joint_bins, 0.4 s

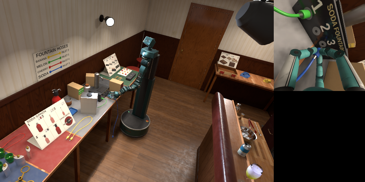R joints 9 13 91 -25 -62 114, 528 -238 916, 11 -90 -43, -78 -35 52, 11, tips 0 -17 151, 7 4 149, -15 8 151. Torso joints 714. Base. Camera 2091 828 2223, -78 -34 -53, -48 86 16

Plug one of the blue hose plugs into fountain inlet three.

137 133 126 141 122 114 0 128 127 128 128 128 128 128 128 128 128 128 128 128
